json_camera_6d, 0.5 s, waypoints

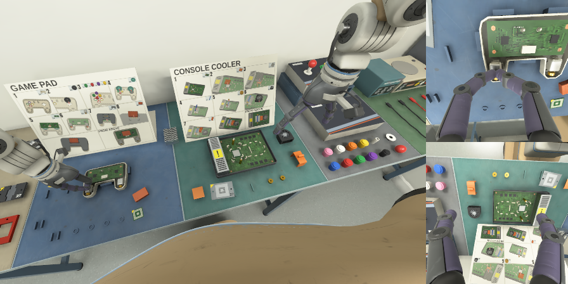R 242 -47 462, 0 55 84, -97 21 -14, 126, tips 0 -74 146, 0 74 147. L -447 158 595, 4 54 84, 97 -23 10, 0, tips 0 5 146, 0 -8 147. Base. Camera 630, 0 -55 -84
{"right": {"position": [0.242, -0.047, 0.462], "rotation": [0.249, 0.809, -0.533, -0.969, 0.207, -0.138], "gripper": 0.126, "thumb": [0.000, -0.074, 0.146], "index": [0.000, 0.074, 0.147]}, "left": {"position": [-0.447, 0.158, 0.595], "rotation": [-0.252, -0.811, 0.528, 0.967, -0.234, 0.103], "gripper": 0.000, "thumb": [0.000, 0.005, 0.146], "index": [0.000, -0.008, 0.147]}, "base": [0.000, 0.000, 0.000]}

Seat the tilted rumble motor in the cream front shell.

{"right": {"position": [0.243, -0.047, 0.462], "rotation": [0.249, 0.809, -0.532, -0.969, 0.207, -0.138], "gripper": 0.126, "thumb": [0.000, -0.074, 0.146], "index": [0.000, 0.074, 0.147]}, "left": {"position": [-0.447, 0.162, 0.600], "rotation": [-0.252, -0.812, 0.527, 0.967, -0.233, 0.103], "gripper": 0.000, "thumb": [0.000, -0.004, 0.142], "index": [0.000, 0.004, 0.141]}, "base": [0.000, 0.000, 0.000]}
